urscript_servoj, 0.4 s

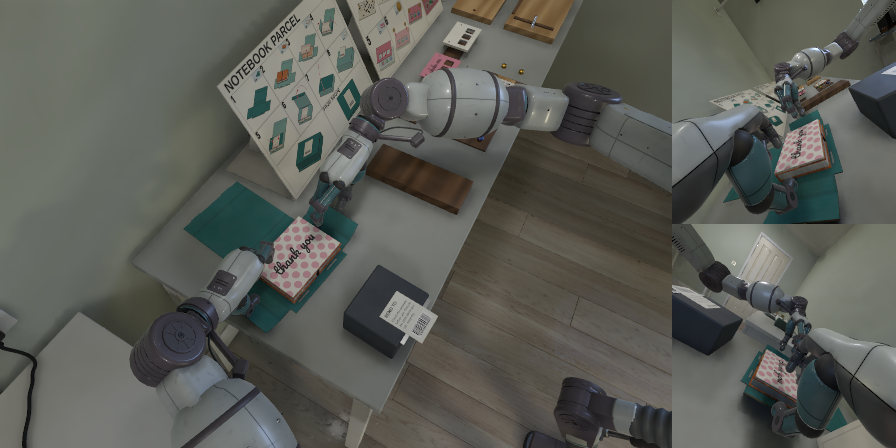R joints 96 44 -57 87 118 -56 -57, 818 -101 58, 9 44 -89, 17 88 45, 36, tips 22 21 144, 22 100 147, 8 54 93. L joints 92 31 -40 73 107 -74 -61, 866 93 58, 4 -44 -90, -9 89 -44, 36, tips 24 -21 144, 22 -99 146, 8 -54 93. Torso joints 286. Base. Camera 575 375 836, 24 -49 -84, -89 -45 1
servoj([1.6711, 0.7753, -0.9954, 1.5172, 2.0508, -0.9723, -0.9881]) # right
rq_move(179) # right
set_thumb([0.022, 0.021, 0.144]) # right
set_index([0.022, 0.100, 0.147]) # right
set_middle([0.008, 0.054, 0.093]) # right
servoj([1.6037, 0.5431, -0.7024, 1.2724, 1.8680, -1.2872, -1.0667]) # left
rq_move(178) # left
set_thumb([0.024, -0.021, 0.144]) # left
set_index([0.022, -0.099, 0.146]) # left
set_middle([0.008, -0.054, 0.093]) # left
set_torso([0.286])
set_base([0.000, 0.000, 0.0000])

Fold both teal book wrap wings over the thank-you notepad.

servoj([1.6872, 0.7880, -0.9968, 1.5359, 2.0694, -0.9673, -0.9754]) # right
rq_move(177) # right
set_thumb([0.022, 0.019, 0.144]) # right
servoj([1.5807, 0.5695, -0.6687, 1.3610, 1.8601, -1.2603, -1.1328]) # left
rq_move(148) # left
set_thumb([0.023, -0.009, 0.152]) # left
set_index([0.022, -0.106, 0.154]) # left
set_middle([0.008, -0.054, 0.094]) # left
set_base([0.000, 0.000, 0.0005])
